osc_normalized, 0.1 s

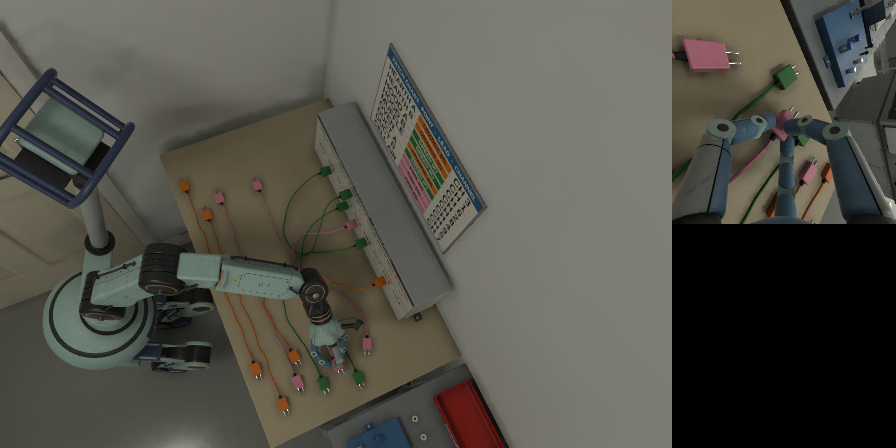R 621 -197 35, 29 -64 -71, -65 -67 35, 16, tips 0 -19 145, 7 4 141, -15 13 145. Base. Camera 496 -347 1478, 9 35 -93, 100 -4 8

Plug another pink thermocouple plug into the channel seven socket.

[-0.003, 0.006, 0.036, 0.000, 0.000, 0.000, 0.94, 0.000, 0.000, 0.000, 0.000, 0.000, 0.000, 0.000, 0.000, 0.000, 0.000, 0.000, 0.000]
